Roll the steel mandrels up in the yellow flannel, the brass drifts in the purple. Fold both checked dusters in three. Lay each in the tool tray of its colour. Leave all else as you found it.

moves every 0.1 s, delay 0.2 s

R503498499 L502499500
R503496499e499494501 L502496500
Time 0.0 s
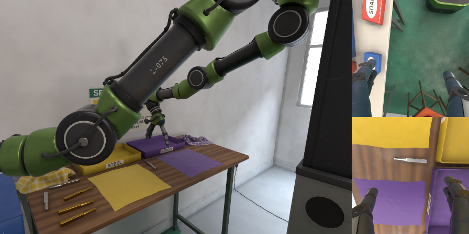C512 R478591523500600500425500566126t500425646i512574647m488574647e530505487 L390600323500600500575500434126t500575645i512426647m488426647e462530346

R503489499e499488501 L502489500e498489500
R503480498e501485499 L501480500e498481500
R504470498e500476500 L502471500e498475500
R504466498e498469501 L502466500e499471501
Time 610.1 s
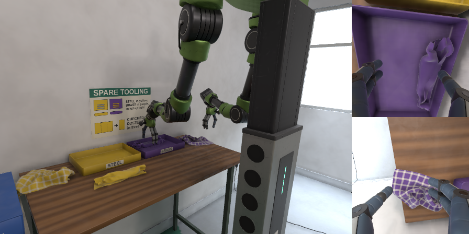C512 R565592613495600495426493434069t500456646i512543647m488543647e592552528 L460608577497600503433496574110t500564646i512437647m488437647e503541482

L496514514
L496516508
L495518503
L494518498
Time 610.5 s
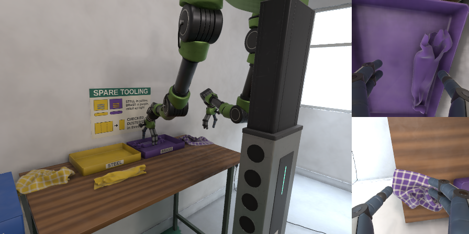C512 R565592614495600495426493434069t500456646i512543647m488543647e592552528 L459613583497600503433496574110t500564646i512437647m488437647e500536489

L492517494
L489513490
L487509486
L485506484
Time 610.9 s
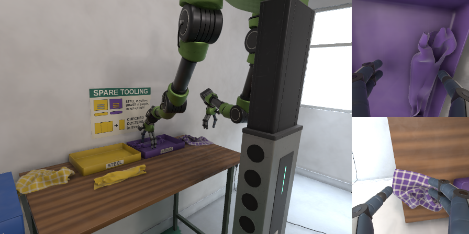C512 R565592613495600495426493434069t500456646i512543647m488543647e593552528 L457618583497600503433496574110t500564646i512437647m488437647e499534491

L484502483
L484500482
L485500481
L488499481
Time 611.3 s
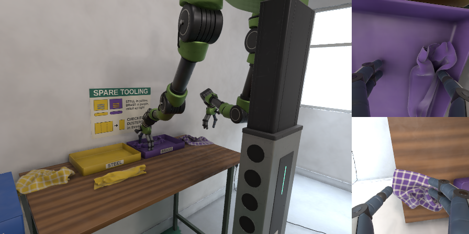C512 R565592613495600495426493434069t500456646i512543647m488543647e593552528 L452621578497600503433495574110t500564646i512437647m488437647e497536488

L493498483
L501497482
L507494482
L512491482
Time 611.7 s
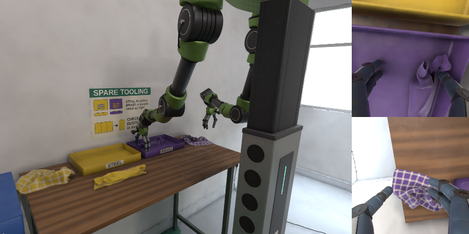C512 R565592613495600495426493434069t500456646i512543647m488543647e593552528 L448621573497600503433496574110t500564646i512437647m488437647e497539483

L513488484
L513488485
L513488486
L513487488
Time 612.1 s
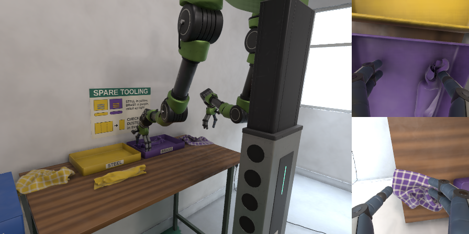C512 R565592613495600495426493434069t500456646i512543647m488543647e593552528 L452617567497600504433495574110t500564646i512437647m488437647e501544475

L512484490
L511481493
L510480495
L509479496
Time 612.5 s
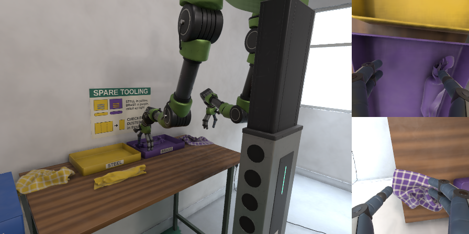C512 R565592613495600495426493434069t500456646i512543647m488543647e592552529 L455614564497600504433495574110t500564646i512437647m488437647e504546470

L508479497
L506480497
L505482498
L503485498
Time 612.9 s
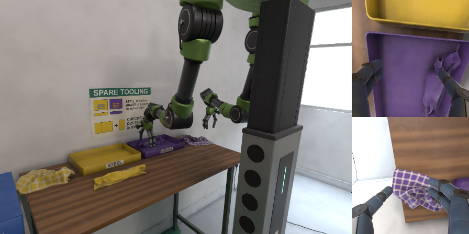C512 R565592613495600495426493434069t500456646i512543647m488543647e592552529 L458607563497600504433495574110t500564646i512437647m488437647e506547468

L502489499
L501493499
hold
hold
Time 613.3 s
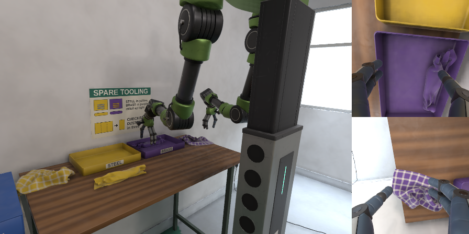C512 R565592613495600495426493434069t500456646i512543647m488543647e592552529 L459603563497600503433495574110t500564646i512437647m488437647e506548468

hold
R501501499500501500500t500504500i500496500m500496500 L502492493500498498500
R501504500501503500500t500512500i500488500m500488500 L503484485501496496500
R502508500501505499500t500512500i500488500m500488500 L506475473502492493500
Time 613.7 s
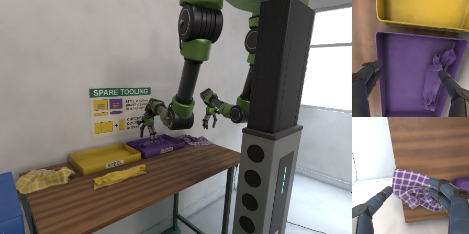C512 R565592613495600495426493434068t500457646i512542647m488542647e592552529 L459602563497600503433496574110t500564646i512437647m488437647e506548468

R503511501502506499500t500512500i500488500m500488500 L508471463504489492500
R503513501501507498500t500512500i500488500m500488500 L511474455506487491500
R503513501501507498500t500504499i500497499m500497499 L513481450507486490500
R503514501501507498500t500512497i500491498m500491498 L515488446509486490500
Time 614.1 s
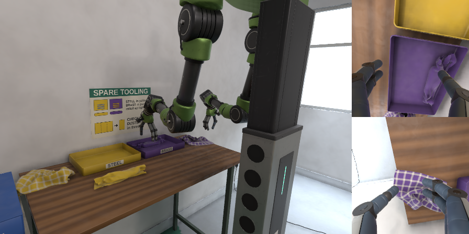C512 R565596614496600496422495438038t500472646i512528647m488528647e592552529 L461594553505600507426499567110t500564646i512437647m488437647e508550460

R503515501502507498500t500502500i500499500m500499500 L516492443511485490500
R503516501502507499500t500510498i500492499m500492499 L518494441513485491500
R503515501501506499500t500498501i500499501m500499501 L520495441514485492500
R503515501501506499500t500504499i500497499m500497499 L522497444515485493500
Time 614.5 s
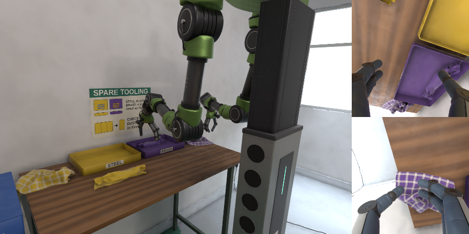C512 R566601615498600498417497444025t500480644i512522646m488522646e592551529 L466591536513597520416500554110t500564646i512437647m488437647e516554442

R503516501501505499500t500496502i500501501m500501501 L524498448515485493500
R502517501501505499500t500497501i500501501 L525500452515485494500
R502517501501505499500 L526501455515485494500
R502517502501505499500 L527503457515485495500
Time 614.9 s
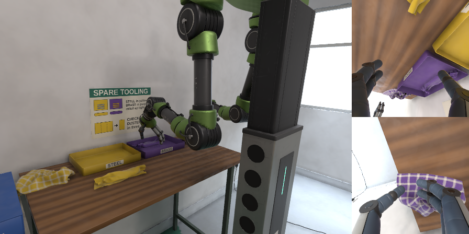C512 R567606615499600499414498450025t500479645i512521646m488521646e592551530 L472590519516591538408500539110t500564646i512437647m488437647e530552422

R502517501501505499500 L527504460515485495500
R502516501 L526505465514487496500
R501514500500503500500 L523505471513488497500
R501511500500503500500 L518505478510491498500
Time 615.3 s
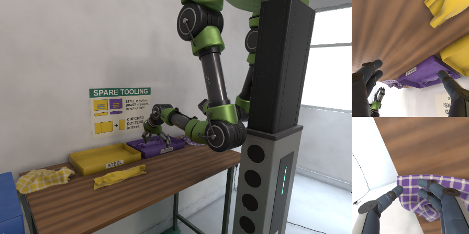C512 R568611616500600500411500454027t500478645i512521647m488521647e591551531 L480591507513583555403500524110t500564646i512437647m488437647e545545406

R501508500 L514504484507493499500
hold
R501502499 L505501495502498500500
hold
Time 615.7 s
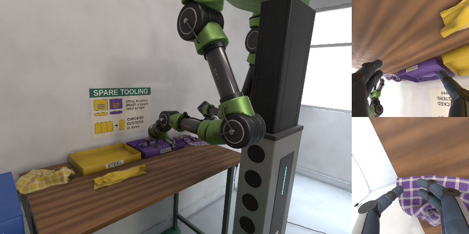C512 R568615616500600500410500456027t500477645i512521647m488521647e591551532 L485592501510577563401501515110t500564646i512437647m488437647e552539398

hold
hold
R500501499
R500503500
R499506500
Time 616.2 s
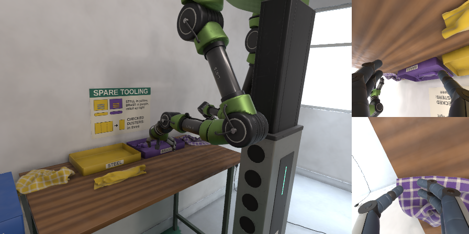C512 R568615616500600500410500457027t500477645i512521647m488521647e591551532 L485592501509577563401500514110t500564646i512437647m488437647e552538397

R499507501
R499509501
R500509500
R500510500
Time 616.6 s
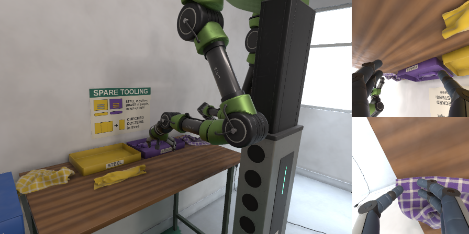C512 R568617617500600499410500457027t500477645i512521647m488521647e590550533 L485592501509577563401500514110t500564646i512437647m488437647e552538397

R501509499
R501509499
R500507500
R500506500
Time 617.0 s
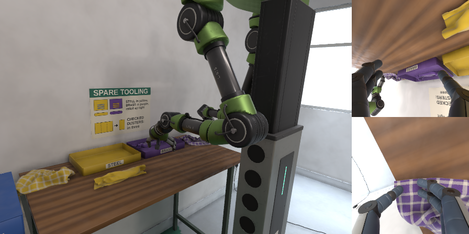C512 R568621617500600499410500457027t500477645i512521647m488521647e590550533 L485592501509577563401500514110t500564646i512437647m488437647e552538397

R500504499
hold
hold
Rt500504500i500496500m500496500
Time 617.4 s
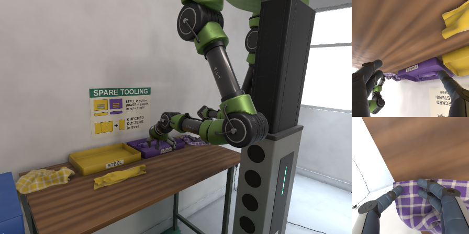C512 R567622617500600500410500457026t500477645i512521647m488521647e590550534 L485592501509577563401500514110t500564646i512437647m488437647e552538397

Ri500495500m500495500
Rt500504500i500495500m500495500
Rt500504500i500495500m500495500
Rt500504500i500495500m500495500
Rt500504500i500495500m500495500
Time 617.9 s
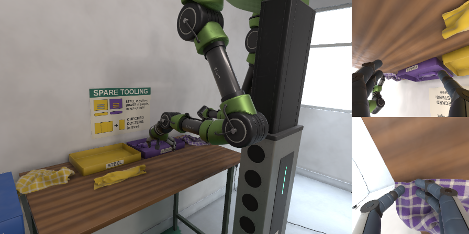C512 R567622617500600500410500457017t500482645i512516647m488516647e590550534 L485592501509577563401500514110t500564646i512437647m488437647e552538397

Rt500504500i500495500m500495500
Rt500504500i500495500m500495500
Rt500504500i500494500m500494500
Rt500504501i500494500m500494500
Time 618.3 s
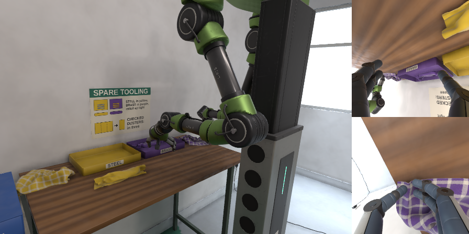C512 R567622617500600500410500457007t500487645i512511647m488511647e590550534 L485592501509577563401500514110t500564646i512437647m488437647e552538397

Rt500504500i500494499m500494499
Rt500505500i500494499m500494499
Rt500505500i500494500m500494500
Rt500501500i500494500
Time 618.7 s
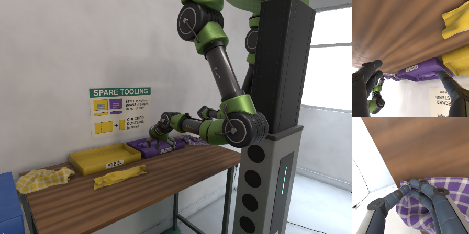C512 R567622617500600500410500457000t500491646i512506647m488505647e590550534 L485592501509577563401500514110t500564646i512437647m488437647e552538397

Rt500507497i500494497m500494497
Rt500518491i500486493m500486493
Rt500526485i500480489m500480489
Rt500527484i500479488m500479488
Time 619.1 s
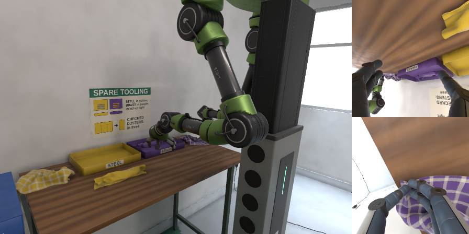C512 R567622617500600500410500457000t500492646i512504647m488504647e590550534 L485592501509577563401500514110t500564646i512437647m488437647e552538397

hold
Ri500480489
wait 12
R501498499
R500494499
R499489498500499500500
R498484498
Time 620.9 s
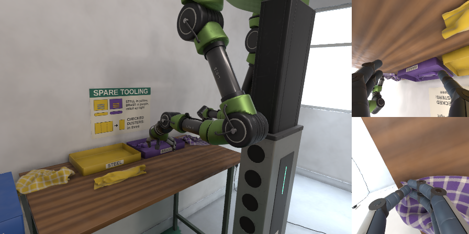C512 R567622617500600500410500456000t500493645i512503647m488503647e590550533 L485592501509577563401500514110t500564646i512437647m488437647e552538397

R498483497
R499484497500499500500
R499488497
R500491498
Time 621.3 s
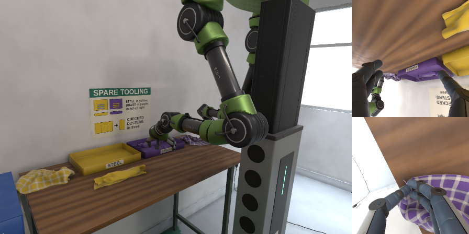C512 R567618616500600500410500456000t500493645i512503647m488503647e590551532 L485592501509577563401500514110t500564646i512437647m488437647e552538397

hold
hold
hold
R500499499
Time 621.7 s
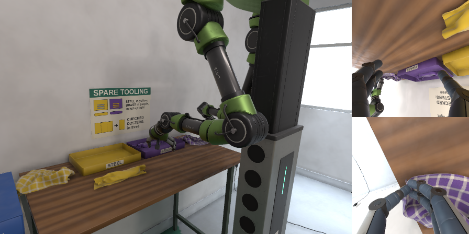C512 R567615616500600500411500455000t500493645i512503647m488503647e590551532 L485592501509577563401500514110t500564646i512437647m488437647e552538397

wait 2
R500497499 L500497499
R501491499e500492499 L500491499e501492500
R501482499e500483499 L500482499e501483500
R501473499e500475499 L501473499e500475500
R501466499e500472499 L501467499e501471499
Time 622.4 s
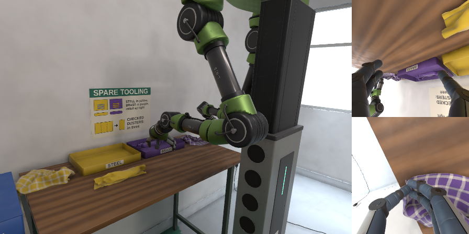C512 R566614616500600499411500455000t500493645i512503647m488503647e590549532 L485591501509577563401500514110t500564646i512437647m488437647e552536397

R501467499e500471499 L501467499e500471499
R500468499e500471499 L501468499e501471500
R500471499e500471500 L501471499e500471500
R500475500e500471500 L500476499e500472501
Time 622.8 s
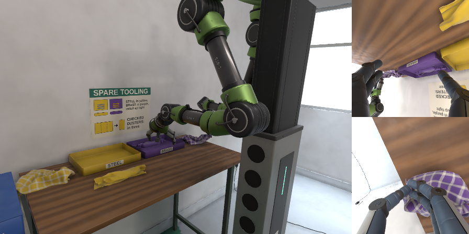C512 R567604616500600499411500455000t500493645i512503647m488503647e590540532 L485581501509577563401500514110t500564646i512437647m488437647e552527397

Re500478500 L500485499e500479501
hold
hold
hold
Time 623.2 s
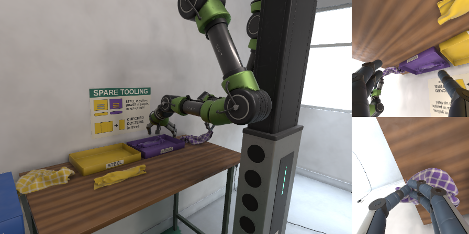C512 R567597616500600500411500455000t500493645i512503647m488503647e590532532 L485574501509577563401500514110t500564646i512437647m488437647e552520397

hold
L501499499
hold
hold
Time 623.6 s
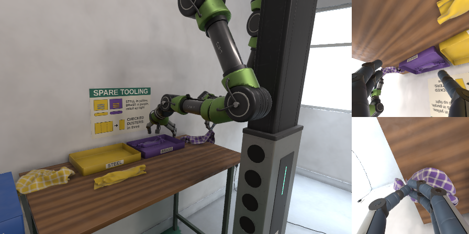C512 R567597616500600500411500455000t500493645i512503647m488503647e590532532 L485574501509577563401500514110t500564646i512437647m488437647e552520397

R497491498503498502500
R492482497505496504500
R486470495509493507500
R482460494512491509500
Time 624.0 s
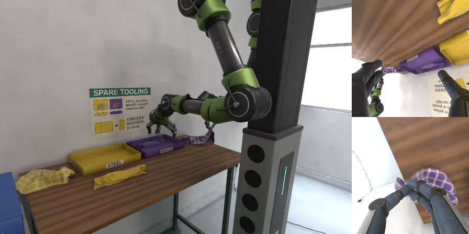C512 R566596616499600501411500454000t500493645i512503647m488503647e591533531 L485574501509577563401500514110t500564646i512437647m488437647e552520397

R480454493514490511500
R481452492515490511500
R483453491515491512500
R486455490515491512500
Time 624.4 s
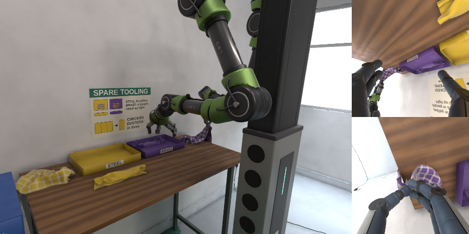C512 R560584615489599513416498446000t500493645i512503647m488503647e595534522 L485574501509577563401500514110t500564646i512437647m488437647e552520397

R488457489515491512500
R490458489516492512500
R491459489517493512500
R491460489517494512500
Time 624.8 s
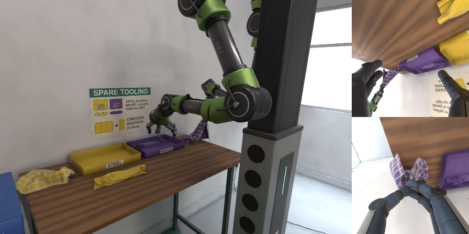C512 R555569612476593527422498438000t500493645i512503647m488503647e600535513 L485574501509577563401500514110t500564646i512437647m488437647e552520397

R491460488518494511500
R491461488518494511500
R491460486518494511500
R490459485518494511500
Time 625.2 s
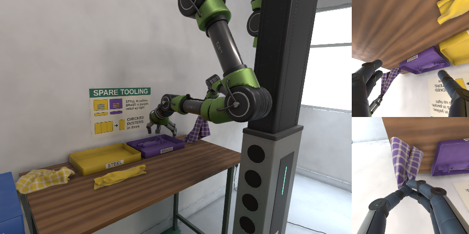C512 R552556609463583542426501432000t500493645i512503647m488503647e606535504 L485574501509577563401500514110t500564646i512437647m488437647e552520397

R489456482519494510500
R488453479520494510500
R487451474521494509500
R485450471521494509500
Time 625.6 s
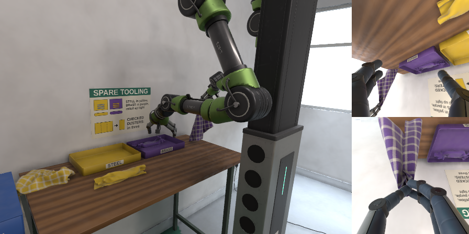C512 R547541604450566556431509428000t500493645i512503647m488503646e613533496 L485574501509577563401500514110t500564646i512437647m488437647e552520397

R483454468520495508500
R482459467519495507500
R480468466516496506500
R478476465514496504500
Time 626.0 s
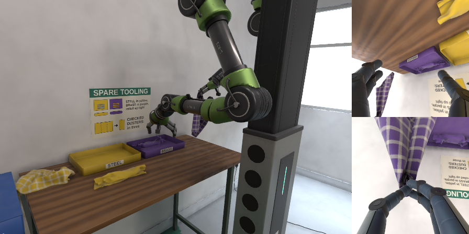C512 R542526595442548566434520428000t500493645i512503647m488503646e623531491 L486574501509577564401500514110t500564646i512437647m488437647e552520397

R475482463512496503500
R472485460511496502500
R469487457510497502500
R468489455509498501500
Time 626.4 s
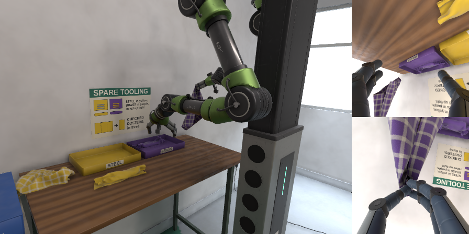C512 R535519585438537569436527428000t500493645i512503647m488503646e631530496 L486574501509577564401500514110t500564646i512437647m488437647e552520397

R469492457508498501500
R471495461506498500500
R476497469
R482499477502499500500
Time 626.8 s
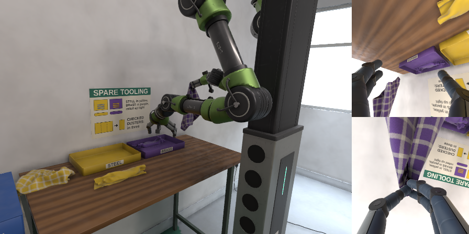C512 R525515572437529572437534430000t500493645i512503647m488503646e630531507 L486574501509577563401500514110t500564646i512437647m488437647e552520397

R490499486
hold
hold
R500500499
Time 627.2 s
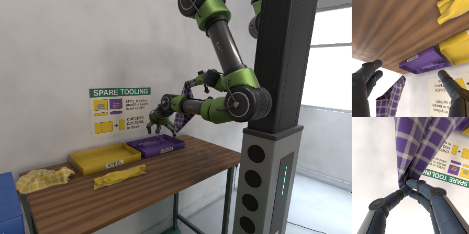C512 R519515565436528572437536431000t500493645i512503647m488503646e626532510 L485574501509577563401500514110t500564646i512437647m488437647e552520397

hold
hold
hold
hold
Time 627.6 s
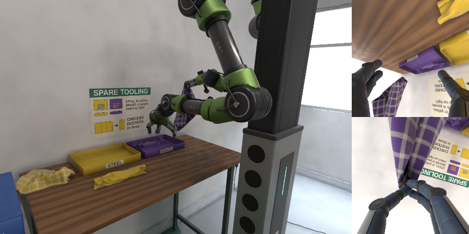C512 R519515565436528572438536430000t500493645i512503647m488503646e626532510 L486574501509577564401500514110t500564646i512437647m488437647e552520397

R500500500
hold
hold
hold
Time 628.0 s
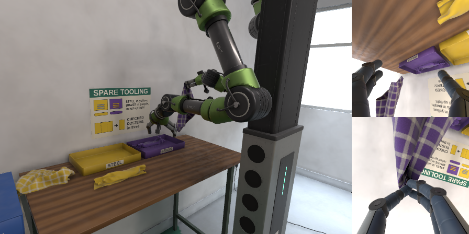C512 R519515565436528572438536430000t500493645i512503647m488503646e626532510 L485574501509577564401500514110t500564646i512437647m488437647e552520397

R500500500
hold
hold
hold
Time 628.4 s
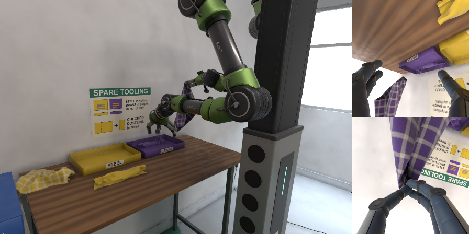C512 R519515565436528572438536430000t500493645i512503647m488503646e626532510 L485574501509577564401500514110t500564646i512437647m488437647e552520397

R501500500
hold
hold
hold
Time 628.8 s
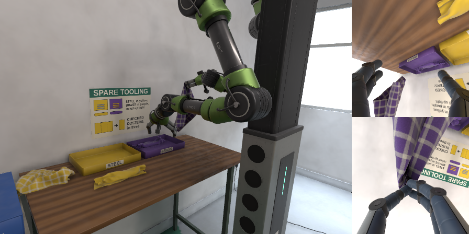C512 R519515565436528572438536430000t500493645i512503647m488503646e626532510 L485574501509577564401500514110t500564646i512437647m488437647e552520397

hold
hold
hold
hold
